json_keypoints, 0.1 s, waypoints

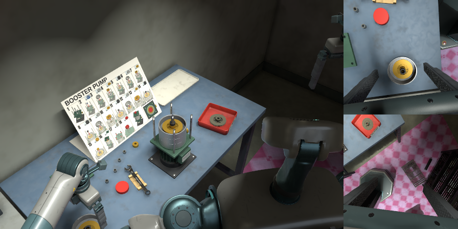R 455 -344 419, 1 0 -100, 0 -100 0, 128. L 268 517 102, 1 -1 -100, -76 -65 0, 128. Base. Camera -313 318 1088, 71 -10 -69, -14 -99 0
{"right": {"points": [453.9, -343.9, 539.1, 454.6, -269.9, 419.2, 454.6, -417.9, 419.1]}, "left": {"points": [266.3, 517.9, 222.2, 211.8, 468.7, 102.0, 323.5, 565.1, 102.4]}, "base": [0.0, 0.0, 0.000]}

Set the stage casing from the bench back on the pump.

{"right": {"points": [455.0, -344.2, 538.7, 454.9, -270.1, 418.7, 454.9, -418.1, 418.7]}, "left": {"points": [250.7, 537.8, 188.7, 195.1, 489.0, 68.8, 306.9, 585.4, 68.7]}}
